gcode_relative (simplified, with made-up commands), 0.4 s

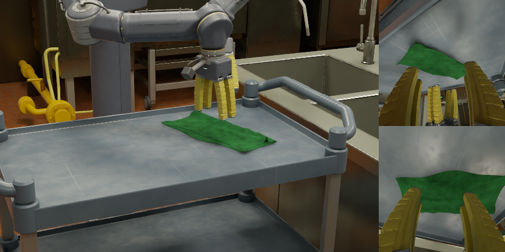R 720 -336 911, 3 5 -100, -97 25 -1, 78. L 625 -194 922, 32 -43 -84, 80 60 -1, 84. Camera 1636 -1638 1466, -57 74 -35, 79 61 1

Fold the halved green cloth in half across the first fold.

T1 G91 G1 X-9.5 Y-8.2 Z-9.5 A-2.0 B0.3 C6.3 S83.7
T2 G91 G1 X8.3 Y0.7 Z-0.5 A-0.2 B-0.8 C-3.2 S83.7
